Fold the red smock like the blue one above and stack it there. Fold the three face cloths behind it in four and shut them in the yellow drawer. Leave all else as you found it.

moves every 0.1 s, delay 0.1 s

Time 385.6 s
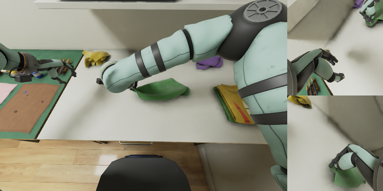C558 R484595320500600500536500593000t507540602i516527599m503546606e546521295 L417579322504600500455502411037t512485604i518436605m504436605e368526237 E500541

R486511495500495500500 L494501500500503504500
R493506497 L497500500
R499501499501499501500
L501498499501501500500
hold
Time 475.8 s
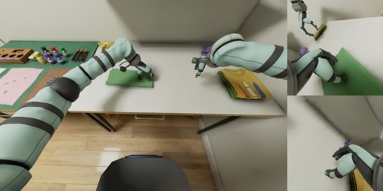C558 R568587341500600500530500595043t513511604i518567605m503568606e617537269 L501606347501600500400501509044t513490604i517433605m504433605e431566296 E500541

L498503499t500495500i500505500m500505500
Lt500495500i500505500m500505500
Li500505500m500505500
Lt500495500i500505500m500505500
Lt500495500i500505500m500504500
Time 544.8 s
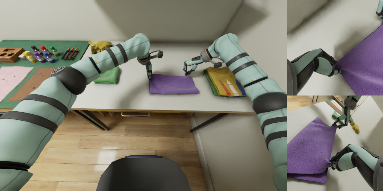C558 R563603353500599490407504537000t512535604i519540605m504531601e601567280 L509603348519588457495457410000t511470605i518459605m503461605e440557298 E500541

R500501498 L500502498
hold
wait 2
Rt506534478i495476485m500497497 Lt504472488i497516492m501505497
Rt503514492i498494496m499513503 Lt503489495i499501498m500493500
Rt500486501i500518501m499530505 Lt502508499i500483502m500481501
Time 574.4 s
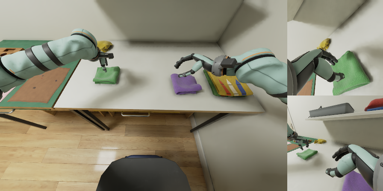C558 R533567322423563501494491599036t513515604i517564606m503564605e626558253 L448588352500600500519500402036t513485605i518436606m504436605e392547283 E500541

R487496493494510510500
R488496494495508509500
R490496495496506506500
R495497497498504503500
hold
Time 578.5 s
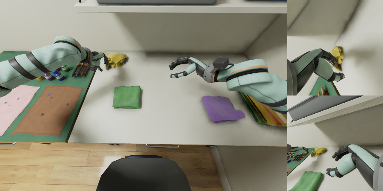C558 R528566320415553508509500600036t513515604i517564606m503564605e624563256 L444589355495598517459513410036t513485605i518436606m504436605e383550274 E500541

L497500501504515502500
L497500501504514502500
L496499501504514502500
L497499500503515502500
L497500501503515502500
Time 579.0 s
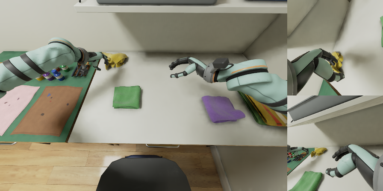C558 R528566320415553508509500600036t513515604i517564606m503564605e624563256 L442590356497597525435518426036t513485605i518436606m504436605e381551271 E500541

L497501501504514502500
L497502502505513504500
L497503503506513506500
L498503503507513507500
L498503503507512507500
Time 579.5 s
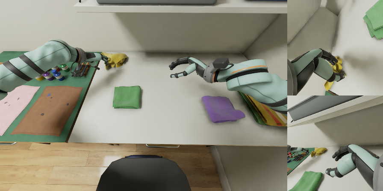C558 R528566320415553508509500600036t513515604i517564606m503564605e624563256 L441592358499594534416517448036t513485605i518436606m504436605e381554271 E500541

L498503503506512507500
L498504503506512506500
L497504503507512506500
L498503503507512507500
L498503503506512507500
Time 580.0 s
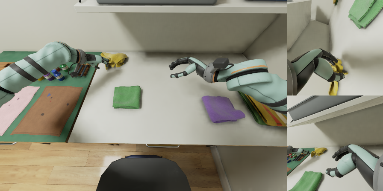C558 R528566320415553508509500600036t513515604i517564606m503564605e624563256 L439594361497589546405511471036t513485605i518436606m504436605e383558272 E500541

L497504503507512507500
L497504503507511507500
L498503503506511507500
L497503503506512506500
L498503503506512506500
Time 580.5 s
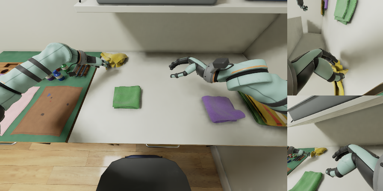C558 R528566320415553508509500600036t513515604i517564606m503564605e624563256 L438597364498581558400499497036t513485605i518436606m504436605e385562273 E500541

L498502503506509505500
L498502502504506504500
L499501500502504502500
hold
hold
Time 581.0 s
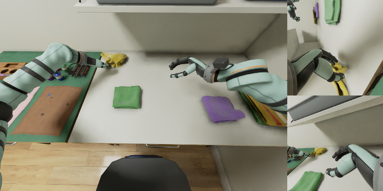C558 R528566320415553508509500600036t513515604i517564606m503564605e624563256 L437599365501577564401492510036t513485605i518436606m504436605e386564274 E500541

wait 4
L499498499
hold
L500498499
hold
Lt500497500i500503500m500502501
L501501501500498500500t500495499m500501500
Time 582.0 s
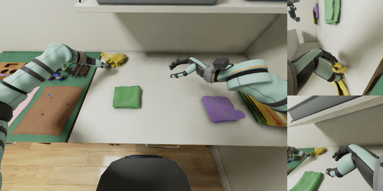C558 R528566320415553508509500600036t513515604i517564606m503564605e624563256 L437599365501576564401492510036t513485605i518436606m504436605e386564274 E500541

L503503503500497499500t501488498i500508499m500503500
L504505504500497497500t500498500i500502500m500501500
L504506505500496497500t500502501i500499500m500501500
L503506506500496497500
L503506507500497498500
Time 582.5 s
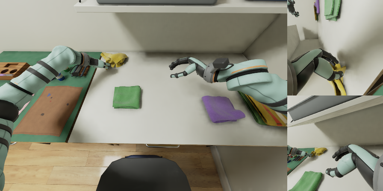C558 R528566320415553508509500600036t513515604i517564606m503564605e624563256 L438602368500577564400496504028t513480604i518440605m504438605e388566275 E500541

L503506508
L502504507501499500500
L501503506
L500502505
L501501502
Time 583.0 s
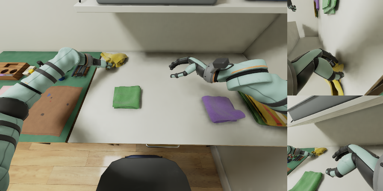C558 R528566320415553508509500600036t513515604i517564606m503564605e624563256 L439606373499577564400498502031t513482605i518439605m504438605e393569278 E500541

hold
L500498499
hold
Lt500496500i500503500m500503500
Lt500494500i500505500m500505500
Li500505500
Lt500495500i500506500m500505500
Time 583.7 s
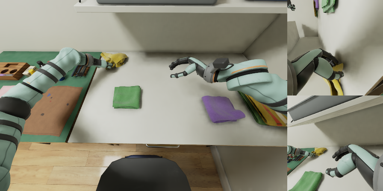C558 R528566320415553508509500600036t513515604i517564606m503564605e624563256 L439606373499576564400498502026t513479605i518441605m504440605e393569278 E500541

Lt500495500i500506500m500505500
Lt500495500i500506500m500505500
Lt500495500i500506500m500505500
Lt500495500i500506500m500505500
Lt500495500i500506500m500505500
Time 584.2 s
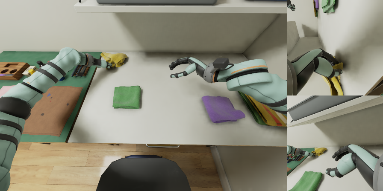C558 R528566320415553508509500600036t513515604i517564606m503564605e624563256 L439606373499576564400498502011t513472605i518449606m504448605e393569278 E500541

Lt500494500i500506500m500505500
Lt500494500i500507499m500505500
Lt500493499i500508498m500505500
Lt500492499m500505500
Lt500495499i499504499m500506500
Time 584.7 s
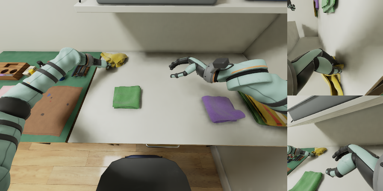C558 R528566320415553508509500600036t513515604i517564606m503564605e624563256 L439606373499576564400498502002t513469606i518454607m504454606e393569278 E500541

Lm500506499
Lt501488497i499508497m500503498
Lt502477492i498515494m500506496
Lt504467486i498521490m501509494
Lt504466484i498523489m501510494
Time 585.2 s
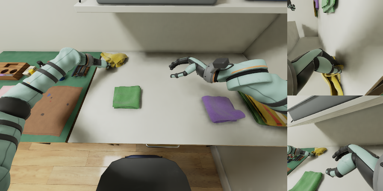C558 R528566320415553508509500600036t513515604i517564606m503564605e624563256 L439606373499576564400498502000t512468606i517455606m503457606e393569278 E500541

hold
hold
hold
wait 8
L500496497499499499500e500495502
L501493494498498499500e498493501
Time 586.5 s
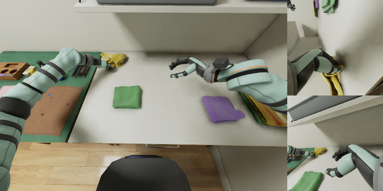C558 R528566320415553508509500600036t513515604i517564606m503564605e624563256 L439606373499577564400498502000t513468606i518456606m507457606e393569278 E500541

L502490493497498498500
L502490492495497497500
L501489491495496497500
L502489491495496497500
L501489491495496497500
